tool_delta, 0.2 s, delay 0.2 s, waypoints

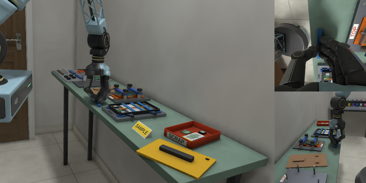R -174 329 1168, 0 100 0, 89 0 46, 0, tips 0 -9 175, 30 6 178, 0 8 178, -30 6 178. Camera 360, 2 23 97, 100 -8 0

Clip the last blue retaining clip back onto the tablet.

R500501486500500499500t500531481i500483492m500482492r500483492
